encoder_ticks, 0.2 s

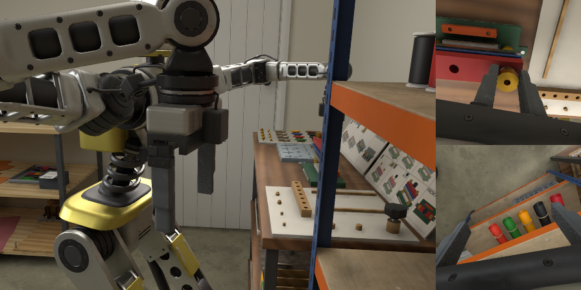R joints 28 103 -8 121 -69 101 -151, 291 -391 221, 0 0 -100, 0 100 0, 110. L joints 107 70 -103 100 -84 92 37, 427 373 139, 1 0 -100, 14 -99 0, 27. Torso joints 347. Base. Camera 464 -788 399, -31 92 -24, 94 33 2
2370,3222,1954,3430,1262,3197,333,110,3271,2846,877,3183,1096,3097,2469,27,347,0,0,2048

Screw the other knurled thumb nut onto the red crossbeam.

2373,3221,1947,3431,1260,3194,333,110,3266,2843,878,3188,1097,3092,2129,0,349,0,0,2048
